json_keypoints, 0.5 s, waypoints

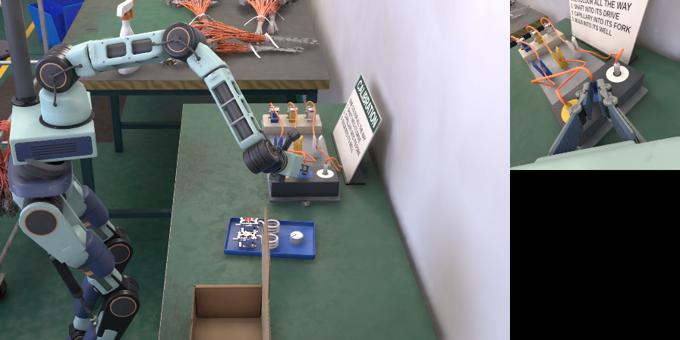R 648 -221 889, 59 61 -53, 72 -69 1, 11. Base. Camera 90 -1841 1887, 22 83 -51, 97 -24 2
{"arm": {"points": [577.4, -294.2, 952.6, 636.9, -210.5, 888.5, 659.4, -232.1, 889.0]}, "base": [0.0, 0.0, 0.000]}

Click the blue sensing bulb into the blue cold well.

{"arm": {"points": [576.2, -295.7, 956.3, 629.0, -205.6, 892.2, 665.0, -240.0, 892.8]}, "base": [0.1, 0.0, 0.000]}
